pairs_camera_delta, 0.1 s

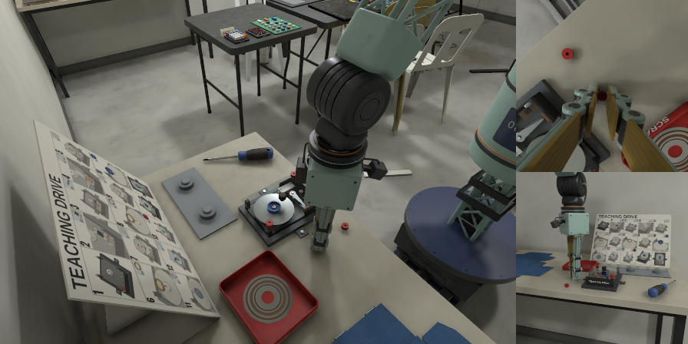R 131 141 655, 2 73 68, -22 67 -71, 15. Base. Camera 1360, -3 -73 -68

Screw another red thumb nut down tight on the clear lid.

position x=+0 y=-5 z=-4 rotation rx=-0.1 ry=-1.5 rz=-1.4 grip=-6 | base forward=+0 left=+0 turn_left=+0.0
